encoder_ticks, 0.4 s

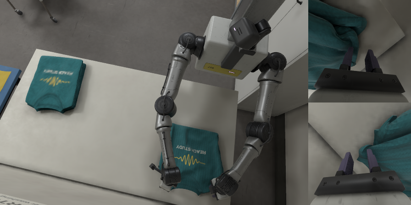R joints 82 9 -74 33 68 -78 -55, 765 -167 36, 24 1 -97, -95 21 -23, 38. L joints 76 3 -57 41 -132 87 146, 741 91 38, 23 3 -97, 87 43 22, 34. Torso joints 174. Base. Camera 732 -281 1138, -33 -5 -94, -24 97 3
2977,2154,1210,2427,2821,1156,1425,38,2908,2085,1398,2511,547,3043,3709,34,174,0,0,2048

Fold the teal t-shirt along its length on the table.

2968,2150,1210,2418,2817,1167,1423,38,2896,2085,1394,2510,541,3029,3715,34,174,0,0,2048
